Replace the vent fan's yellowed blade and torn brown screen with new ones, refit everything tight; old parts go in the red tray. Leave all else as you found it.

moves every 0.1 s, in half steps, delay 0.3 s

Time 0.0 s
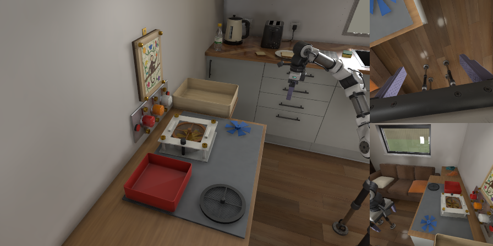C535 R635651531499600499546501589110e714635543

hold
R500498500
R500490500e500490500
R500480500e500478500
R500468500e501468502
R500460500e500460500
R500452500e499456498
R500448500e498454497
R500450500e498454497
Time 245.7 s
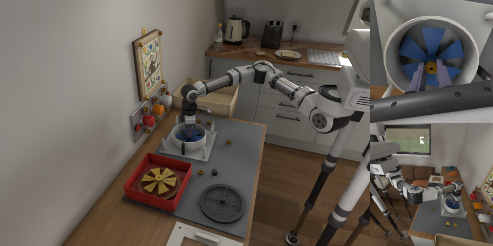C535 R505688492500600500498500400022e590616521

R500500500500610500500
R500500500498610501500
R500500500498610501500
R500500500500608500500
R500500500500602500500
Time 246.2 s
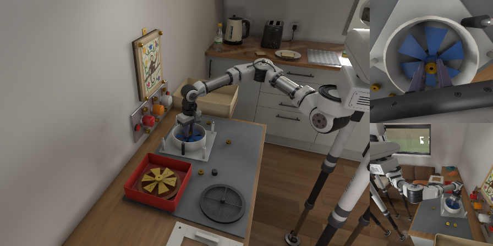C535 R505688492500600500416500446022e590613520

R500500500500584500500
R500500500500548500500
R500500500500518500500
hold
hold
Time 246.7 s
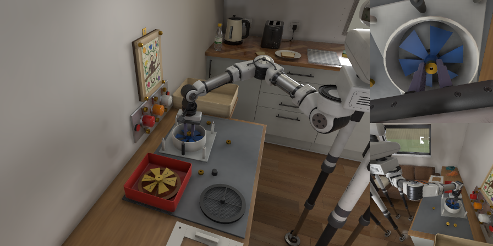C535 R505688492500600500403500526022e589609519

R500500500500504500512
hold
hold
hold
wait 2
R500490500500498500500
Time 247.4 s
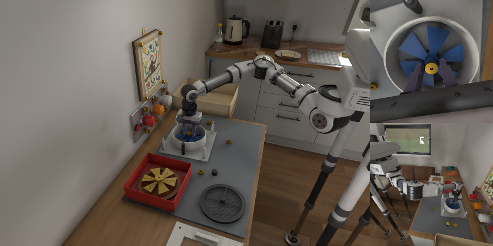C535 R505688492500600500404500529034e589608518

R500464500500492500500
R503438490501476502500
R513428463500452500500
R523440432502432499500
R530468402502424499500
R536492385500422500500
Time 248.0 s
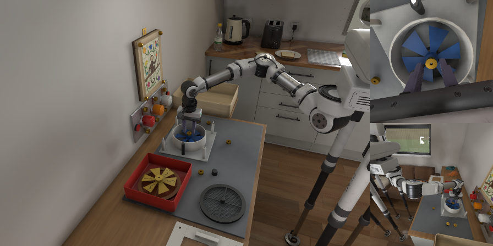C535 R505682491500600500403500523034e590605518

R538502379499422498500e480506490
R538502379499424498500e471510484
R538500379499424498500e464508477
R540500378500424500500e459506470
R540500378500424500500
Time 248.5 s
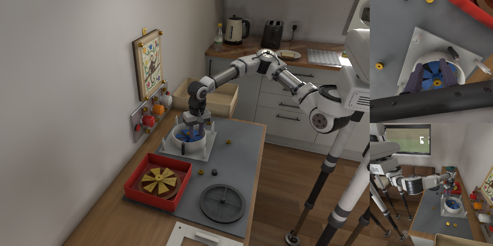C535 R513674467500600500409500458034e589601516

R538502379500424500500
R537502380499424498500
R538504379499424498500
R538508379499424498500
R536522385500424500500
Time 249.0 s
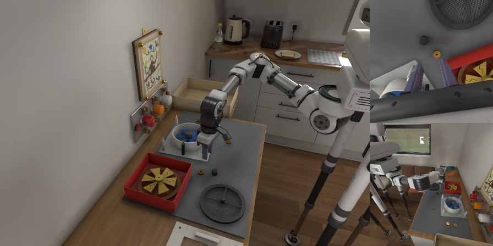C535 R524674435499600500457500410034e578603507

R532548398500424500500
R526568420500424500500
R515570452500424500500
R505556479500436500500
R501530494499464498500
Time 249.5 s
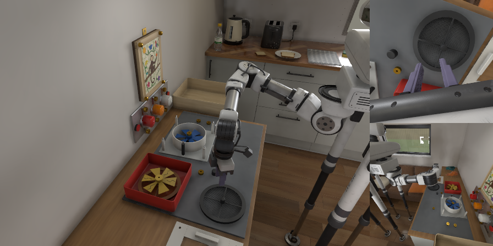C535 R534679405500600500525500403034e562607490

hold
R498500501498500501500
hold
hold
R501514502
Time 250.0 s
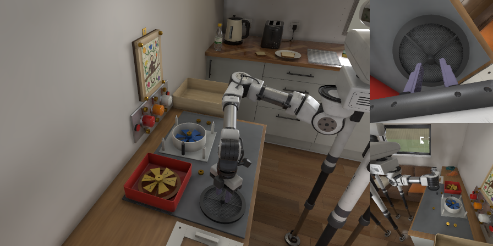C535 R536690399501600500564500423034e558615485

R503526500
R504534502
R501530502
R501520502
hold
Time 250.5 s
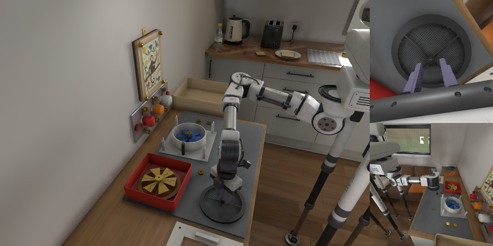C535 R536693399500600500563500422034e558616486

R500500500
hold
R500498500500500500466
hold
R500500500
hold
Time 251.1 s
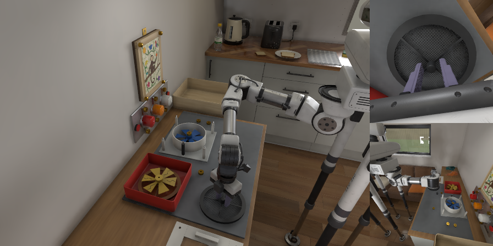C535 R536697399500600500563500422034e557618485

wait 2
R500498500
R500488500
R500470500
R499442506
R497420512
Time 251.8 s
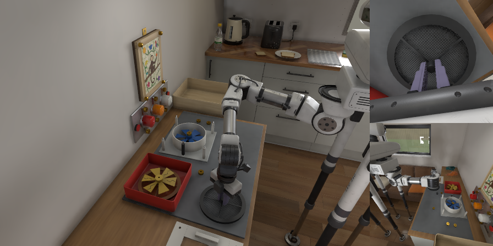C535 R536697399500600500563500422016e557618486

R490408537
R481412563502500499500
R473432589
R466456603e552494569
R463478613
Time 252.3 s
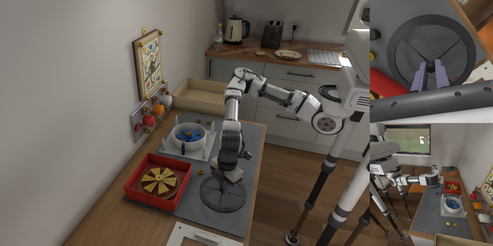C535 R535681402500600500563500423016e561610489

R463490616
R463496616
R463498616
R461500617
R463500616
